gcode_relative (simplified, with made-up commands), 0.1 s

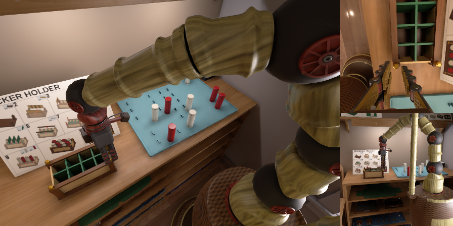R 403 401 924, 1 1 -100, 100 6 1, 23. Base. Camera 58 383 1458, 58 -38 -72, -49 -87 7

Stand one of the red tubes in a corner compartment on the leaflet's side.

G91 G1 X1.7 Y-16.9 Z4.1 A-0.1 B-0.1 C0.0 S50.1
